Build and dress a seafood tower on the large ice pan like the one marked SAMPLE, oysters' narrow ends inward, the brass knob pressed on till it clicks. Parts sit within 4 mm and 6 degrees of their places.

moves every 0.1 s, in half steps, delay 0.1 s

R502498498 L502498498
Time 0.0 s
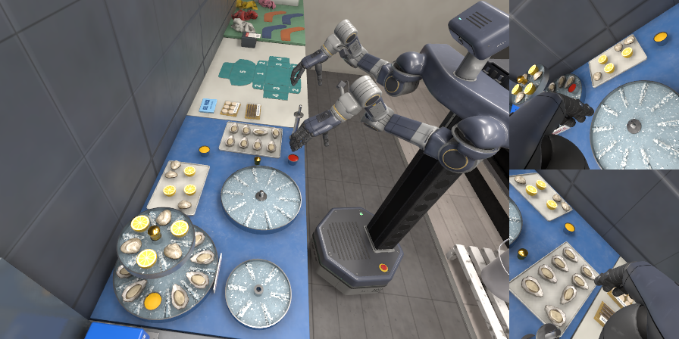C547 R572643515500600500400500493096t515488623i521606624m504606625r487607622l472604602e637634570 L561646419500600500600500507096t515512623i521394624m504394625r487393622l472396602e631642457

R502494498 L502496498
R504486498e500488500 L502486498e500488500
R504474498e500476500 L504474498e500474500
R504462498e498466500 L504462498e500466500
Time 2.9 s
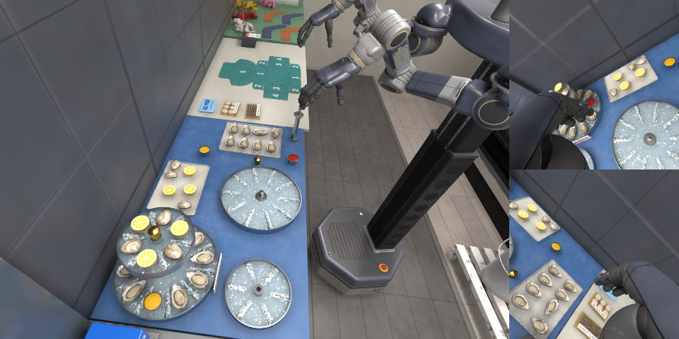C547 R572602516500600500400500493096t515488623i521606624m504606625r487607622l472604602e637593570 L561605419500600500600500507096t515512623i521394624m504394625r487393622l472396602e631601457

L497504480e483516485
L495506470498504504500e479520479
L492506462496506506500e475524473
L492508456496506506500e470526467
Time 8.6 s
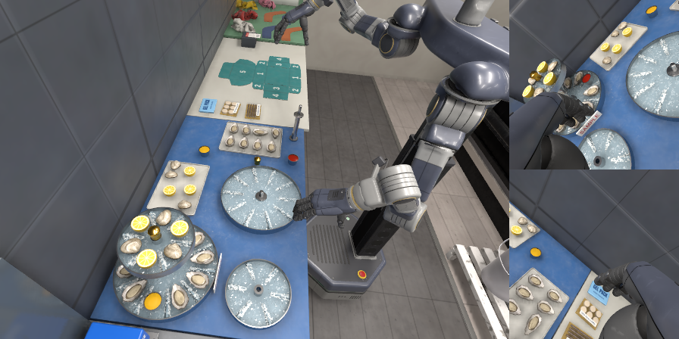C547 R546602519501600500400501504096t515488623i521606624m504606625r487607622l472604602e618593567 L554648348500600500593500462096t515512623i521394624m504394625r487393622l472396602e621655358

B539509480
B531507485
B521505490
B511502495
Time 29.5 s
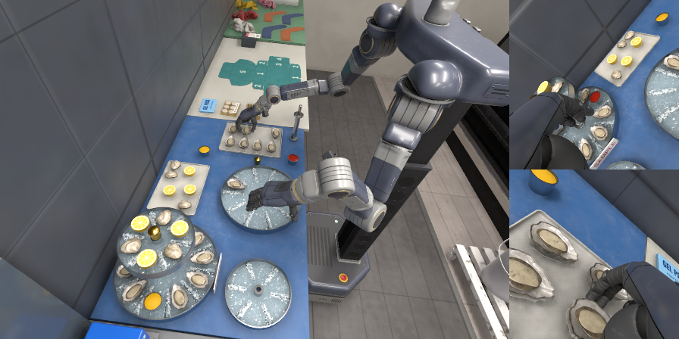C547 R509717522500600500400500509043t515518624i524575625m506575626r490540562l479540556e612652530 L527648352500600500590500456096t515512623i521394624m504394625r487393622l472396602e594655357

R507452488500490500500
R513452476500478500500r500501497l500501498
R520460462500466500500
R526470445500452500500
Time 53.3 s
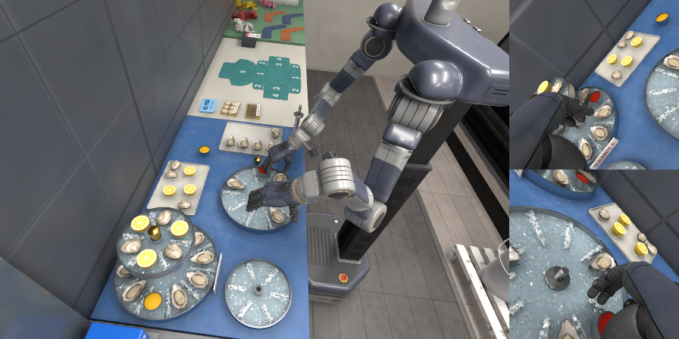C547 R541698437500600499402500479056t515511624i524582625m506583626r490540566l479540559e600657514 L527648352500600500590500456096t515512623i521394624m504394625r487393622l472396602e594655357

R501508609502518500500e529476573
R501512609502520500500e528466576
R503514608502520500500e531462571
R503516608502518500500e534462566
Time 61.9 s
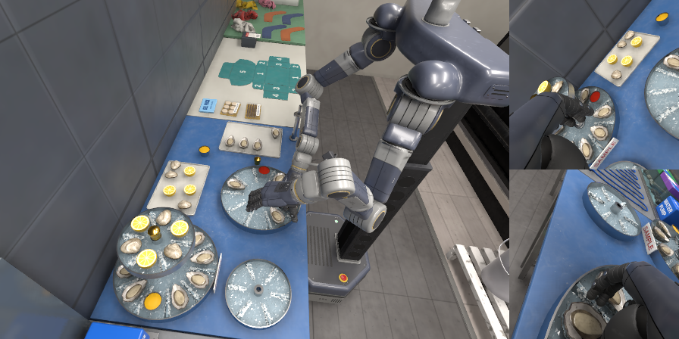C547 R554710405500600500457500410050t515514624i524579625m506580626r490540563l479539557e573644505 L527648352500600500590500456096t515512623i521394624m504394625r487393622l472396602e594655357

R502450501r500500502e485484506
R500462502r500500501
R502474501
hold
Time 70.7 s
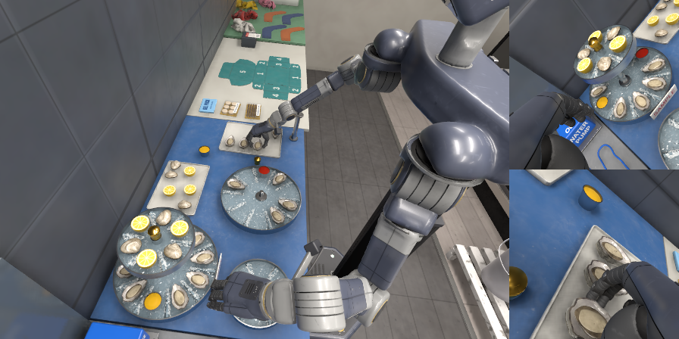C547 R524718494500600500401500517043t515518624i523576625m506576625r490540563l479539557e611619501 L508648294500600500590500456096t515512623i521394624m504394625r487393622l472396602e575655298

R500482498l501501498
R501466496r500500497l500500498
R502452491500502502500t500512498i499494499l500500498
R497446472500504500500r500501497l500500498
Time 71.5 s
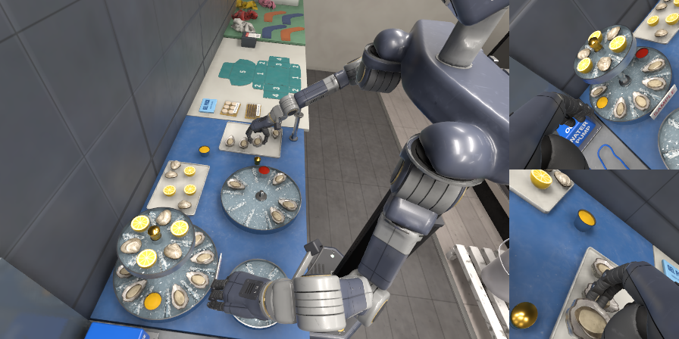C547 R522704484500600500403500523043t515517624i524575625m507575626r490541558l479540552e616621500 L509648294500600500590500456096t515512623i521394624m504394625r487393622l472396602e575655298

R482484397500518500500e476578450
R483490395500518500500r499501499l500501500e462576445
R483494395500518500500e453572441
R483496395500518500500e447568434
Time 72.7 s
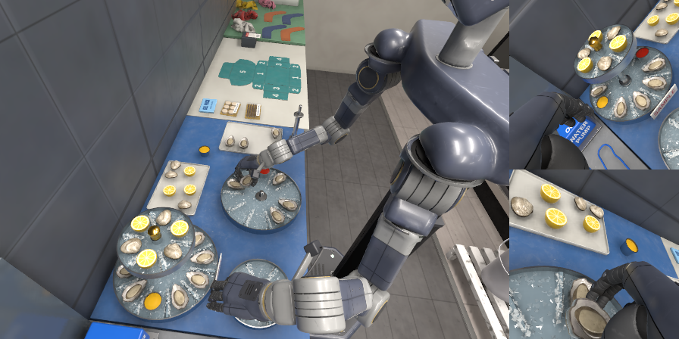C547 R510700420501600500418501557043t515517624i524575625m507575626r490542556l478542551e592659454 L508648293500600500590500456096t515512623i521394624m504394625r487393622l472396602e575655299

R486504425500510502500
R485506421499510502500
R488506425498512500500
R493504444500508500500
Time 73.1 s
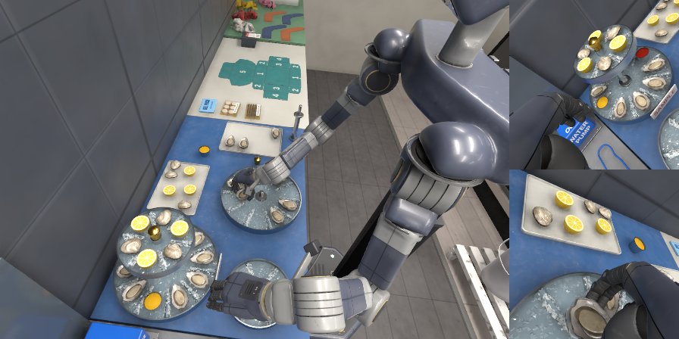C547 R507701403500600500424500565043t515517624i524575625m507575626r490542556l478542551e576656448 L508648293500600500590500456096t515512623i521394624m504394625r487393622l472396602e575655299

R498502467500504500500
R501502487
hold
hold
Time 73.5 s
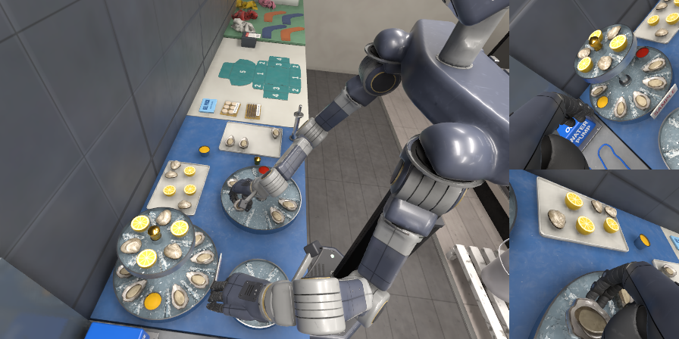C547 R505703395500600501427500569043t515517624i524575625m507575626r490542556l478542551e568654442 L508648293500600500590500456096t515512623i521394624m504394625r487393622l472396602e575655299

hold
hold
hold
hold
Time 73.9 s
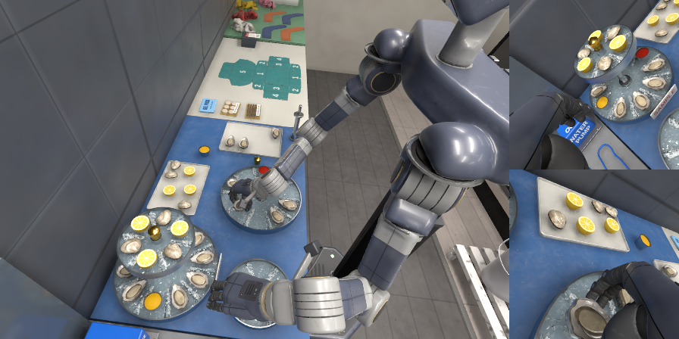C547 R505703395500600500427500568043t515517624i524575625m507575626r490542556l478542551e568654442 L508648293500600500590500456096t515512623i521394624m504394625r487393622l472396602e575655299

R503498503
hold
hold
R502502501
R500524500500502500500
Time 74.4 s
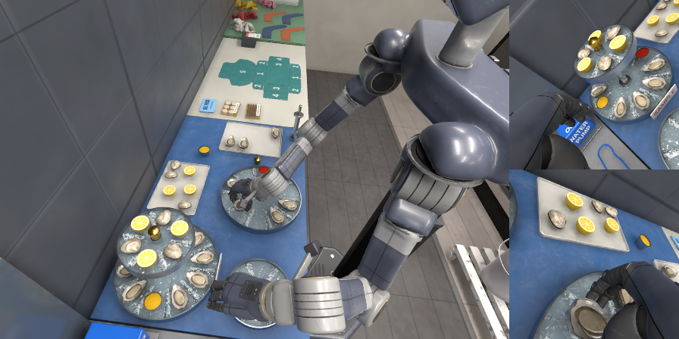C547 R505702395500600500427500568043t515517624i524575625m507575626r490542556l478542551e568654442 L508648293500600500590500456096t515512623i521394624m504394625r487393622l472396602e575655299

R500546500500506500500
R502546500
R502532501e498500499
R502520501
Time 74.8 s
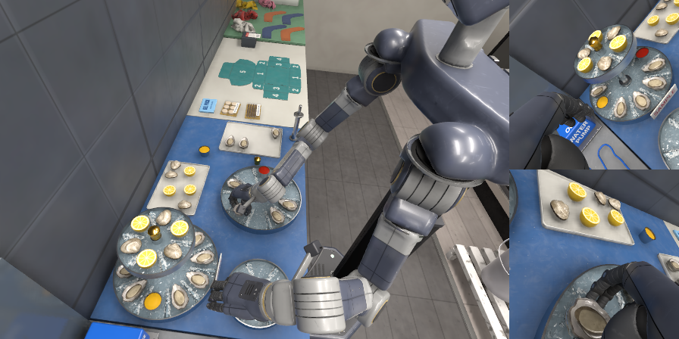C547 R505710395500600501429500570043t515517624i524575625m507575626r490542556l478542551e569654441 L508648293500600500590500456096t515512623i521394624m504394625r487393622l472396602e575655299

R500514502t501509499i500496500m499495499r500501499
R502508501t500503500i500499500m500498500r500501500
R502504501t500499500i500501500m500501500r500499500
Rt500498500i500502500m500502500r500499500
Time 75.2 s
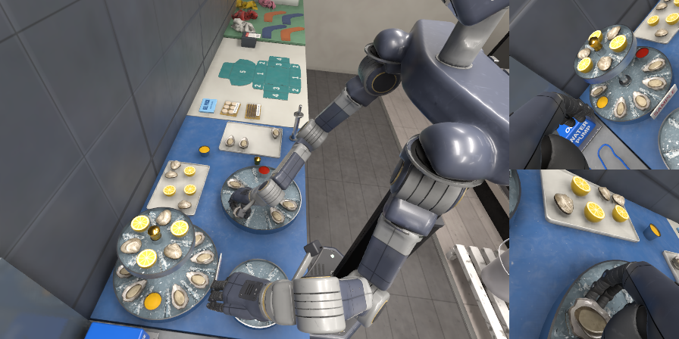C547 R505714395500600500429500570043t515517624i524576625m506575626r490543556l478542551e568654441 L508648293500600500590500456096t515512623i521394624m504394625r487393622l472396602e575655299

Rt500497500i500503500m500503500
hold
Rt500499500m500503500r500500502l500499501
R502496501
R502490501l500500501
R503482503r500499503l500500501
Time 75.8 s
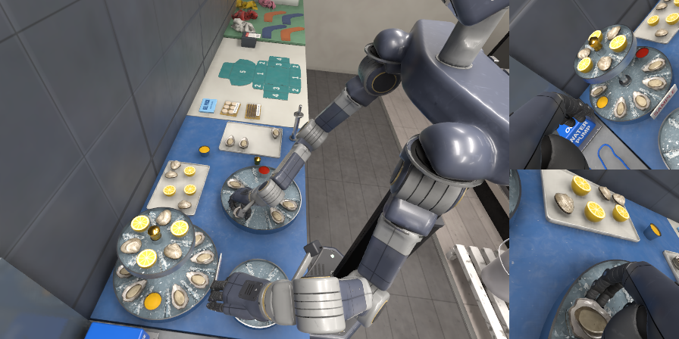C547 R505714395500600500429500570050t515514624i524579625m506580626r490542558l478541552e568654440 L508648293500600500590500456096t515512623i521394624m504394625r487393622l472396602e575655299

R501468506r500499505l501497503
R503454512498498500500t500497500i500503500m500502500l501498504
R503452530500494500500r500500504
R502458553500490500500r500500502e528506539
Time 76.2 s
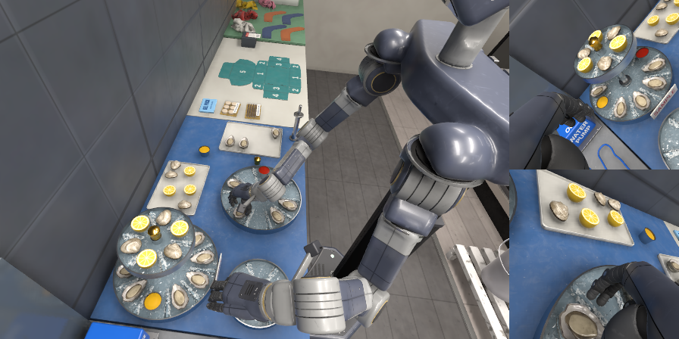C547 R505709395500600500429500570051t515514624i524579625m506580626r490541562l478539554e569654442 L508648293500600500590500456096t515512623i521394624m504394625r487393622l472396602e575655299

R502470578500488500500r500500502l500500502e551512550
R504480596500484502500r500500502e575518546
R504486604500482500500e598524524
R503488606500482500500l501500502e614528479
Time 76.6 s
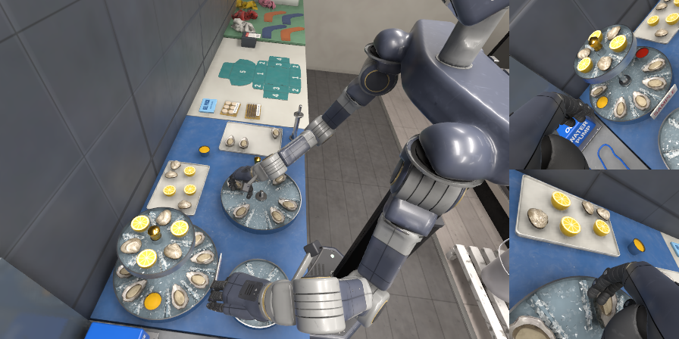C547 R505700411500600500422500562055t515511624i524582625m506582626r490541565l478539558e581657452 L508648293500600500590500456096t515512623i521394624m504394625r487393622l472396602e575655299

R503492608500482500500e608526446
R503494610502482501500e582516438
R504498612502482501500
R503502610502482500500
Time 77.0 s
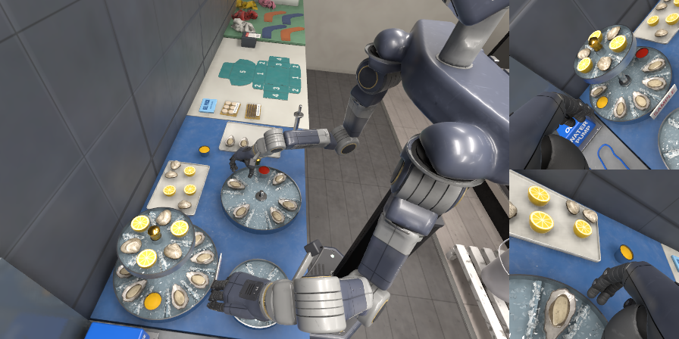C547 R505698435500600499414500551056t515511624i524582625m506582626r490541566l479539559e603663443 L509648293500600500590500456096t515512623i521394624m504394625r487393622l472396602e575655299

R503504610502480500500
R503506610502480501500
R503510610500482502500
R505512608500482500500e495492565
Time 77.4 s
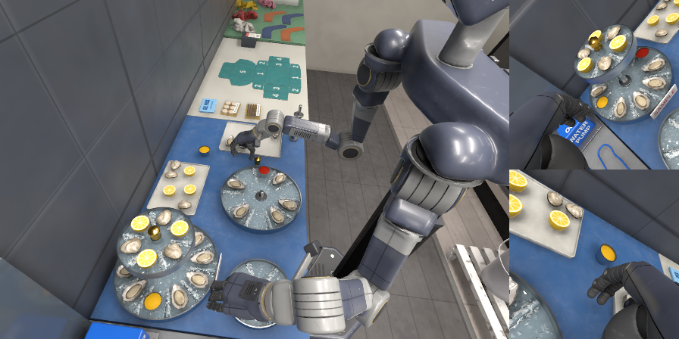C547 R505699456500600500408500539056t515511624i524582625m506582626r490541566l479539560e606663440 L508648293500600500590500456096t515512623i521394624m504394625r487393622l472396602e575655298

R504514606500480500500e496486579
R504516604500482500500e495480581
R502516596500484500500
R503514582500486502500
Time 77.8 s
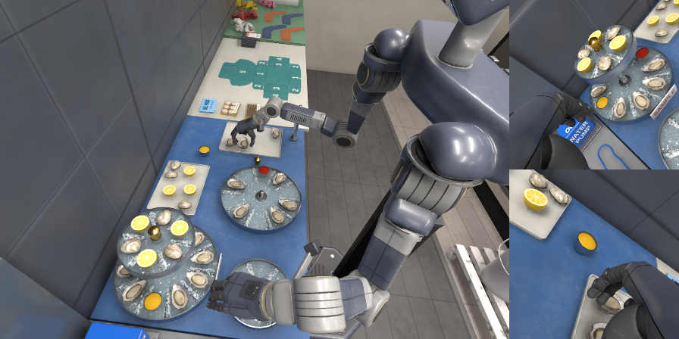C547 R506703483500600500403500524056t515511624i524582625m506582626r490541566l479539560e605660456 L508648293500600500590500456096t515512623i521394624m504394625r487393622l472396602e575655298

R503508557500490502500
R502504534500494500500
R501502514
hold
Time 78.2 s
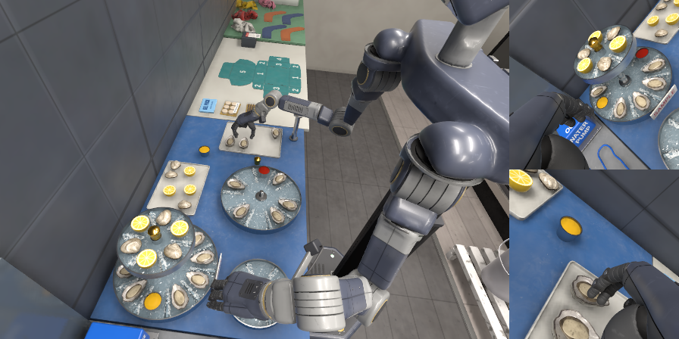C547 R506705497500600500401500516056t515511624i524582625m506582626r490541566l479539560e604656466 L508648294500600500590500456096t515512623i521394624m504394625r487393622l472396602e575655298

R502498500
hold
R502502500
R503522497
R505540497500502500500
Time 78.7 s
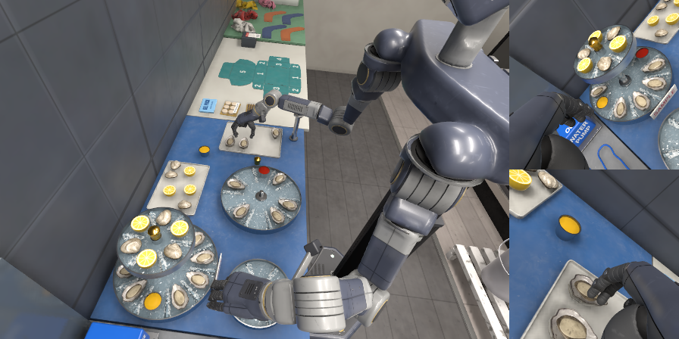C547 R506705497500600500401500516056t515511624i524582625m506582626r490541566l479539560e604656466 L508648294500600500590500456096t515512623i521394624m504394625r487393622l472396602e575655298

R506544499
R504538499502502501500
R502526500
R502518500t500505500i500496500m500495499
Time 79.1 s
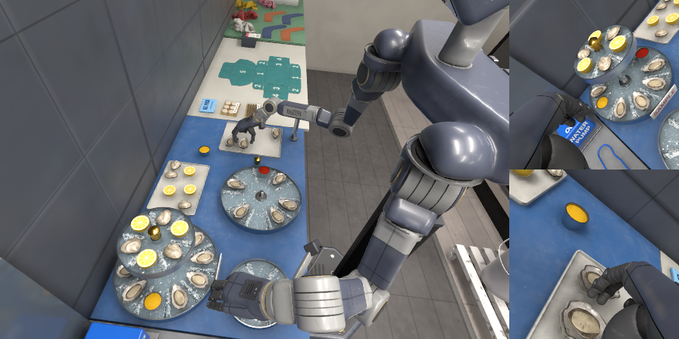C547 R507714497500600500401500517056t515511624i524582625m506582626r490541566l479539560e603657464 L508648294500600500590500456096t515512623i521394624m504394625r487393622l472396602e575655298

R502510500i500495500
Rt500505500i500495500m500495500
R502502500t500504500i500495500m500495500
Rt500504500i500495500m500495500
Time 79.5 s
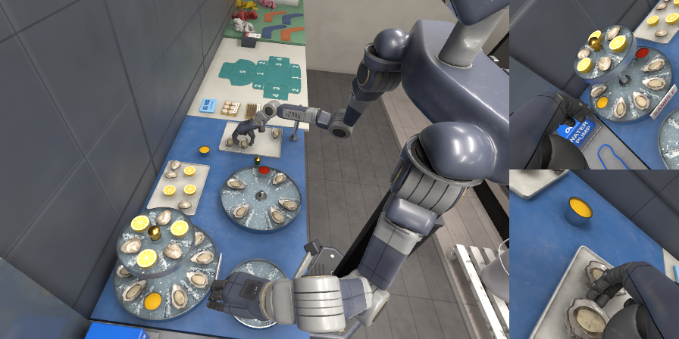C547 R507717497500600501401500517047t515515624i524578625m506578625r490541566l479539560e603657463 L508648294500600500590500456096t515512623i521394624m504394625r487393622l472396602e575655298

Rt501500500i500499500m500499500
Rt501505500i499498500m500499500r500500499l500500499
Rt501510499i499496499m500497499r500500497l500500497
Rt501512498i499495499m500495499
Rr500500497l501500497
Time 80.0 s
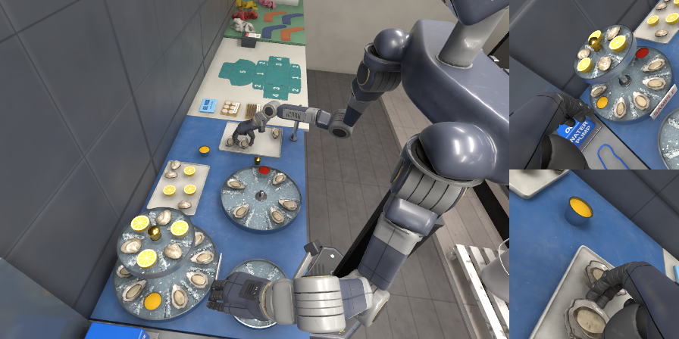C547 R507718497500600501401500517044t515517625i524576626m506575625r490541565l479539558e603657463 L508648294500600500590500456096t515512623i521394624m504394625r487393622l472396602e575655298

R500494500t500512498i499493499m500494498r500500497
R500482500r500500497l501501498e502496510
R501466498500502500500r500500497l500501498
R502454491500504500500
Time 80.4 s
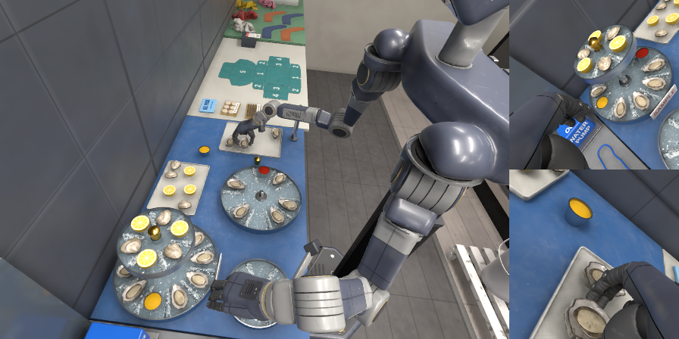C547 R506717497500600500401500517043t515517624i524576625m506575625r490540562l479539555e603657464 L508648294500600500590500456096t515512623i521394624m504394625r487393622l472396602e575655298

R500450473498510500500i500493499m500494499r500501497l500500498
R495452454498518500500
R492460430500526500500
R491470412500534500500r500501498l500501499
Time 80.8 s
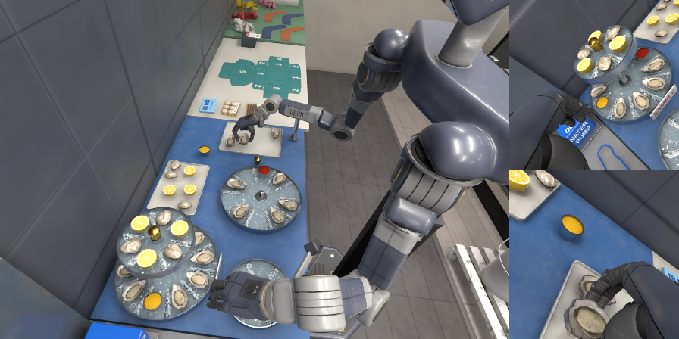C547 R506706491500600500403500525043t515517624i524575625m506575625r490541558l479540553e604658460 L508648294500600500590500456096t515512623i521394624m504394625r487393622l472396602e575655298

R491478401500540500500
R489480400500542500500
R488486398500542500500
R488492398500542500500e467494518
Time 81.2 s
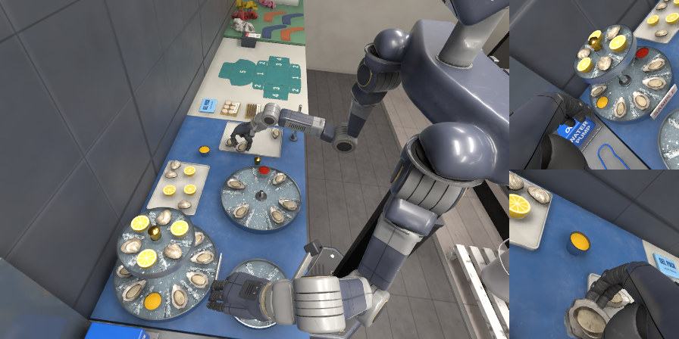C547 R503700470500600500414500552043t515517624i524575625m507575625r490542556l478541551e603662447 L508648293500600500590500456096t515512623i521394624m504394625r487393622l472396602e575655298

R488496398500542498500
R489496400500544500500
R488498398498544500500
R488502396498542500500
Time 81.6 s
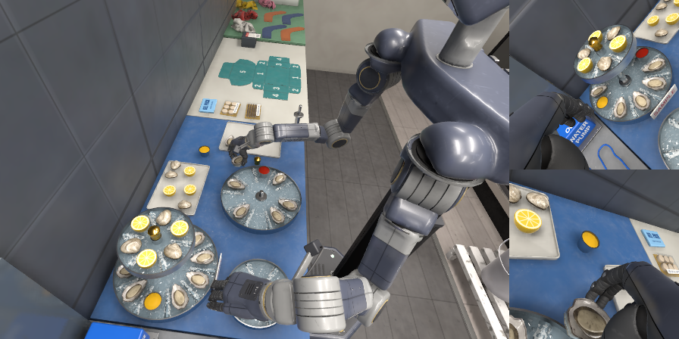C547 R501699447500600501436500577043t515517624i524575625m507575625r490542556l478541551e592660451 L508648293500600500590500456096t515512623i521394624m504394625r487393622l472396602e575655299

R490504396500542500500
R490506396500540500500
R490506406498536500500
R494508421498530500500
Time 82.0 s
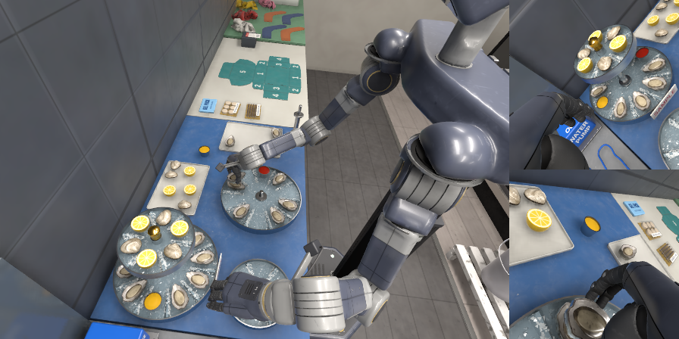C547 R498700427500600501460499592043t515517624i524575625m507575625r490542556l478541551e570654446 L508648293500600500590500456096t515512623i521394624m504394625r487393622l472396602e575655299

R497508445498522500500e455476459
R501504469498512500500
R501502487498506500500
R501500498
